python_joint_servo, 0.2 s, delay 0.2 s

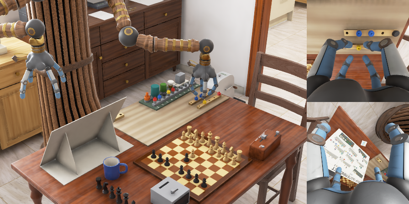R joints 96 78 -90 129 80 -97 -58, 450 -498 1089, 0 0 -100, 0 100 0, 195, tips 0 -110 179, 109 0 179, 0 109 179, -109 0 179. L joints -33 54 83 77 -54 -88 -88, 732 332 839, -2 0 -100, -71 71 2, 53, tips 0 37 179, 36 0 179, 0 -36 179, -36 0 179. Torso joints 445. Base. Camera 2087 -1455 2042, -61 62 -49, 72 70 -1
right.servo_j([1.672, 1.359, -1.574, 2.246, 1.400, -1.698, -1.008])
right.gripper.move(0.195)
right.move_thumb(0.000, -0.110, 0.179)
right.move_index(0.109, 0.000, 0.179)
right.move_middle(0.000, 0.109, 0.179)
right.move_ring(-0.109, 0.000, 0.179)
left.servo_j([-0.574, 0.944, 1.456, 1.349, -0.947, -1.543, -1.536])
left.gripper.move(0.053)
left.move_thumb(0.000, 0.037, 0.179)
left.move_index(0.036, 0.000, 0.179)
left.move_middle(0.000, -0.036, 0.179)
left.move_ring(-0.036, 0.000, 0.179)
torso.move(0.445)
base.move(0.000, 0.000, 0.000)

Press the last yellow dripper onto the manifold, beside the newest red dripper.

right.servo_j([1.673, 1.359, -1.574, 2.245, 1.401, -1.699, -1.009])
left.servo_j([-0.539, 0.935, 1.458, 1.271, -0.929, -1.479, -1.512])
left.gripper.move(0.054)
left.move_index(0.036, 0.000, 0.178)
